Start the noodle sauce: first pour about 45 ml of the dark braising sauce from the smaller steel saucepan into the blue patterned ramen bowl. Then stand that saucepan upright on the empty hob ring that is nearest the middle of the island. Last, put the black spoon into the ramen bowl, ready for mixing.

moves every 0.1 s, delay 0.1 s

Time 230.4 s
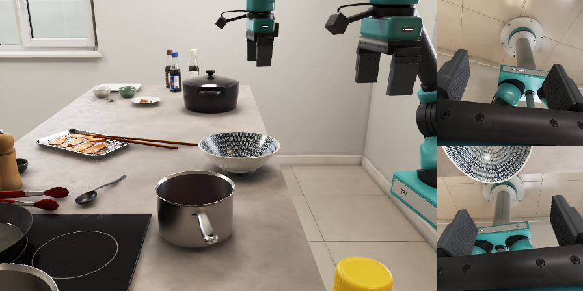C520 R527541522500600500485500599094 L568535417500600500484500599094

hold
L499501500
L498502500500499501500
L495504498501497504500
L490508496501494508500
L483514494502491513500
L477519492504488518460
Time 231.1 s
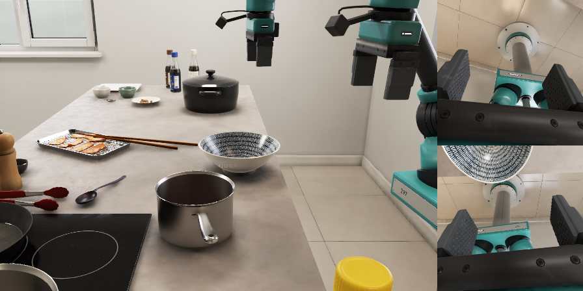C520 R527541522500600500485500599094 L565538416491600501478497598094

L472522490506486521460
L469524490508485522460
L468525489511485523468
L467526489513485523500
L467526489514486522500
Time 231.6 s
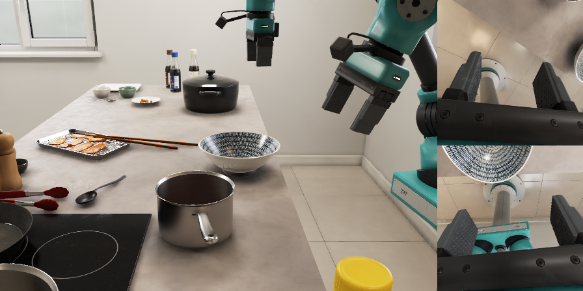C520 R527541522500600500485500599094 L549551411453588508459471587058

L467526489515487521500
L468525488517487521500
L468525488518488521500
L469524488518489521500
L469524488519490521500
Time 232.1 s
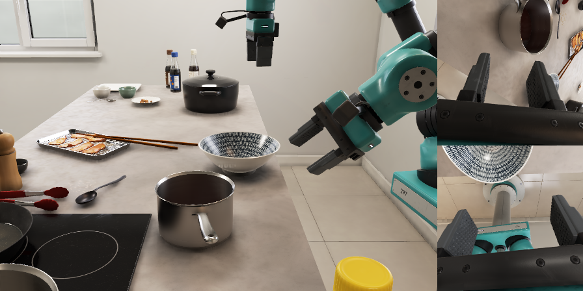C520 R527541522500600500485500599094 L531564405422560515460432562048

L469524488520491521500
L470523488520493520500
L470523489519494519500
L471523491518495518500
L472523494515497516500
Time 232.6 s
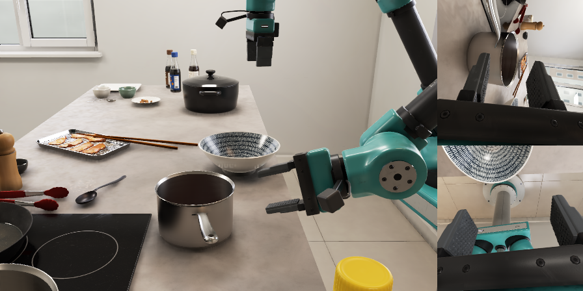C520 R527541522500600500484500599094 L517575399405526518480407531048

L473521496511498512500
L476519499506499507500
L482515501503500503500
L488509501501500501500
L493505501
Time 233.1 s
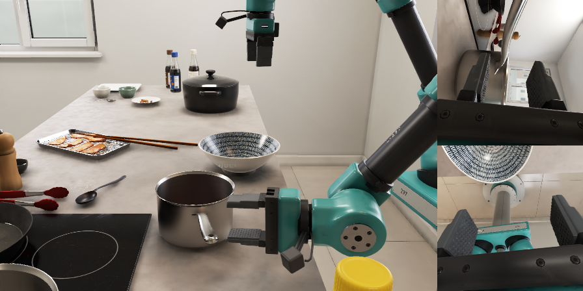C520 R527541522500600500485500599094 L503587398402505519498401513048

hold
hold
L500500500
L498500500
L494500501
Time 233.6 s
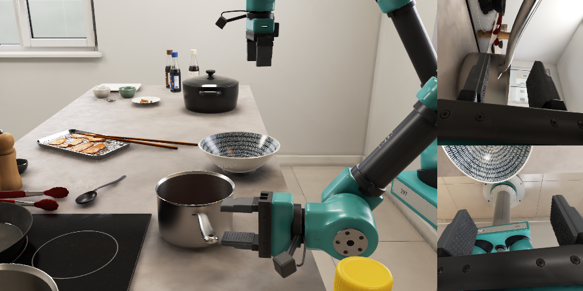C520 R527541522500600500485500599094 L501588398402505518498401513048

L486501503
L478502504
L475502505
L476500505
L483501503
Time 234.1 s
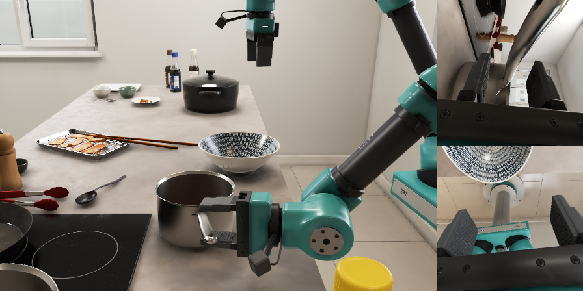C520 R527541522500600500485500599094 L490588400402505518498401513048

L491500501
hold
hold
hold
L500500500500500500460
L499500500500500500460
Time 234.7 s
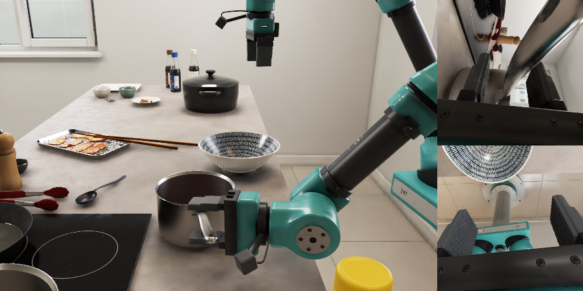C520 R527541522500600500485500599094 L488588401402505518498401513048

L500500500500500500460
L500500500500500500466
hold
hold
hold
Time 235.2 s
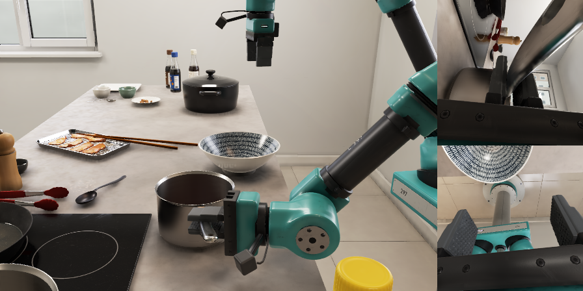C520 R527541522500600500485500599094 L488588401402505518498401513012

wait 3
L500498500
L500495500
L500488501
L499480502
L497471507501503500500
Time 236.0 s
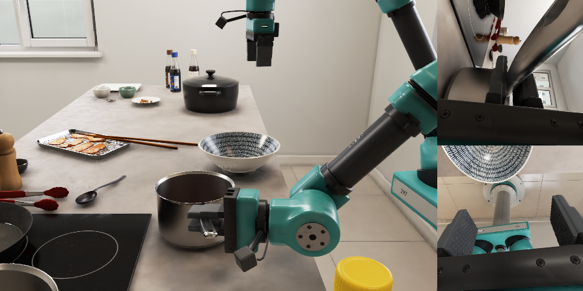C520 R527541522500600500485500599094 L488585401402505518497401515012

L495466512503506501500
L493468516503507501500
L492474516503507501500
L495484511502505501500
L497492506502503501500
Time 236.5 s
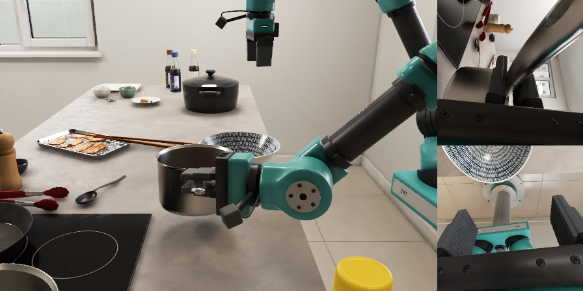C520 R527541522500600500485500599094 L485571407404505528499401514012

L499496503
hold
hold
L500499500503500500500
hold
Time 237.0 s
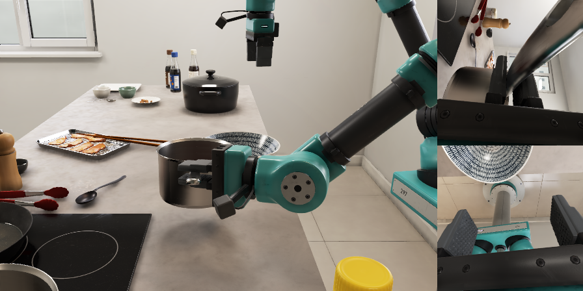C520 R527541522500600500485500599094 L484569409405505531500401514012

L500499500503500500500
hold
hold
L500498501502501500500
L499495504502502500500
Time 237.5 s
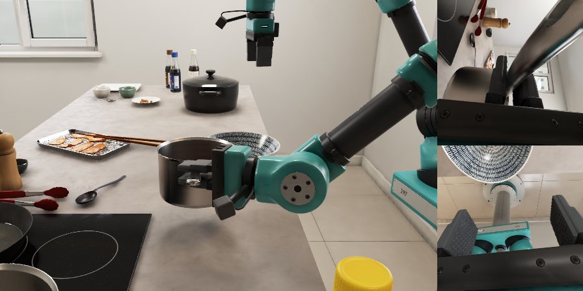C520 R527541522500600500485500599094 L484569409405505531500401514012

L496489512501504500500
L493483521499507500500
L490476531497511501500
L489472538496514501500
L489470544495515502500
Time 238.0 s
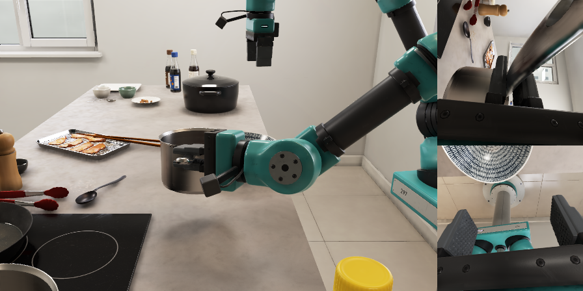C520 R527541522500600500485500599094 L481563417409506541501402518012

L490472544494515502500
L492475545493514503500
L494479545492513504500
L496483544492513504500
L498486544492513504500
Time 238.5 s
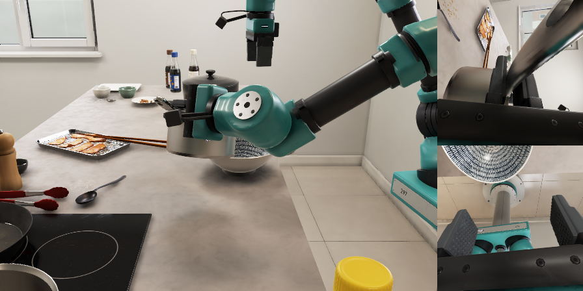C520 R527541522500600500485500599094 L476549444424512564514407534012

L501488544492513505500
L502488545492513506500
L503489543492512506500
L504490541493511506500
L505491533495509505500
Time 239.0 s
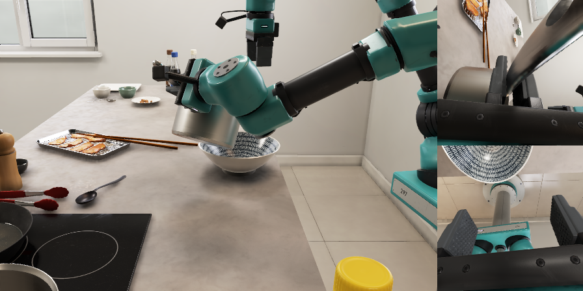C520 R527541522500600500485500599094 L477543468440519578534418546012

L505494525496507503500
L503496514498504501500
L501498506500502500500
L501498502501501500500
hold
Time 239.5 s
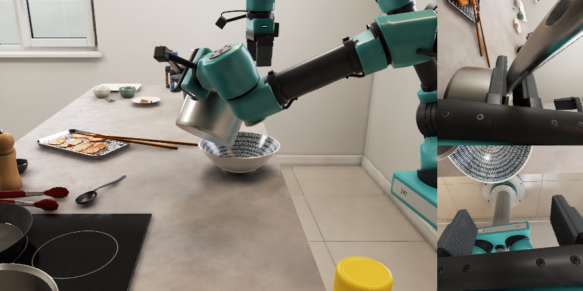C520 R527541522500600500485500599094 L479541477446521581542423548012

hold
L500499500501500498500
hold
hold
L501499500500500500500
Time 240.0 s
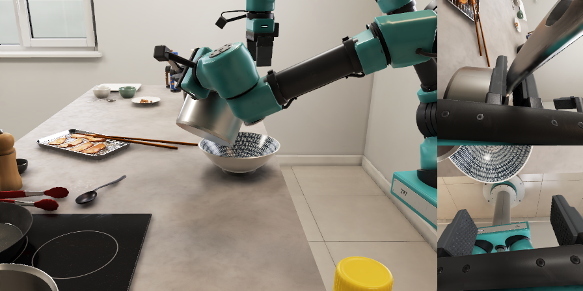C520 R527541522500600500485500599094 L479541477446521582542423548012

L502498501
L504497504498500501500
L507497508496500503500
L510497512494500505500
L513497515492500506500
